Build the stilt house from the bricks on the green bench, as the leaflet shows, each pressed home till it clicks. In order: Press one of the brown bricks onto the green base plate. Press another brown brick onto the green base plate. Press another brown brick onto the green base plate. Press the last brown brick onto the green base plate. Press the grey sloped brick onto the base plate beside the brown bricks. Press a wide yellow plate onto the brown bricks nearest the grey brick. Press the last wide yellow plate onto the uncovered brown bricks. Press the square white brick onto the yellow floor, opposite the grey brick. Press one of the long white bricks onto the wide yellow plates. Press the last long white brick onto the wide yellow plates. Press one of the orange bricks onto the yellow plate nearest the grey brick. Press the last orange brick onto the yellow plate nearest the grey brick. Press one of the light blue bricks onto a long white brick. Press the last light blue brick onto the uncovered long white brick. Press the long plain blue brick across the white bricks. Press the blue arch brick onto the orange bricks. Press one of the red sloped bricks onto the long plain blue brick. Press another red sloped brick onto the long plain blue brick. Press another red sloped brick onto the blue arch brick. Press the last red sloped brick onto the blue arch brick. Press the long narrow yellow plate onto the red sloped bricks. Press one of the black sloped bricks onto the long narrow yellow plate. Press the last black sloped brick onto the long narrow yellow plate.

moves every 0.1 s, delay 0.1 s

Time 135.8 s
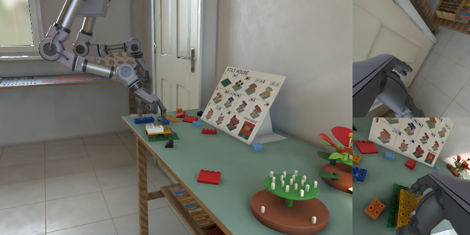C515 R471590582500600500599500486076t515501624i525592625m505593626r489540566l473538559e369518586 L436570752451585520413452487096t515512623i526395624m505394625r484394622l461399604e360521726

B481551499
B479558499
B479560499
B478562500
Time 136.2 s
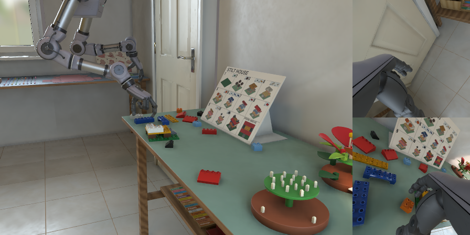C515 R459590605500600500599500486076t515501624i525592625m505593626r489540566l473538559e357518608 L424570775451585520413452487096t515512623i526395624m505394625r484394622l461399604e349521748

B479559500
B480555500
B484546499
B487535499
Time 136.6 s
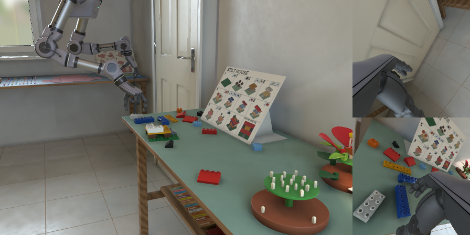C515 R447590628500600500599500485076t515501624i525592625m505593626r489540566l473538559e346518631 L413570798451585520413452487096t515512623i526395624m505394625r484394622l461399604e337521771

B491525500
B495513500
hold
hold
